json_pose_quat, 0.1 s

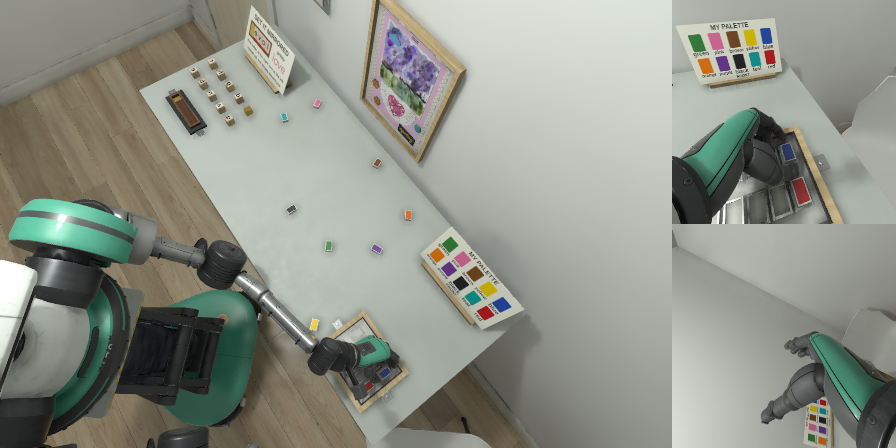R 516 -99 558, 67 72 17, 74 -65 -13, 96, tips 15 -12 123, 21 106 124, 4 106 125, -13 107 122, -28 104 102. L 694 29 23, 38 -41 -83, -73 -69 0, 26, tips 15 -18 125, 15 -75 126, 6 -44 74, -10 -40 66, -21 -40 59. Base. Camera 538 46 1004, -2 35 -94, 99 12 3
{"right": {"position": [0.516, -0.099, 0.558], "rotation": [0.354, -0.605, -0.218, -0.679], "gripper": 0.096, "thumb": [0.015, -0.012, 0.123], "index": [0.021, 0.106, 0.124], "middle": [0.004, 0.106, 0.125], "ring": [-0.013, 0.107, 0.122], "little": [-0.028, 0.104, 0.102]}, "left": {"position": [0.694, 0.029, 0.023], "rotation": [0.118, 0.878, -0.377, 0.269], "gripper": 0.026, "thumb": [0.015, -0.018, 0.125], "index": [0.015, -0.075, 0.126], "middle": [0.006, -0.044, 0.074], "ring": [-0.010, -0.040, 0.066], "little": [-0.021, -0.040, 0.059]}, "base": [0.000, 0.000, 0.000]}

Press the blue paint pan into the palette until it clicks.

{"right": {"position": [0.516, -0.099, 0.559]}, "left": {"position": [0.693, 0.028, 0.037], "rotation": [0.120, 0.878, -0.377, 0.269], "little": [-0.021, -0.039, 0.060]}}
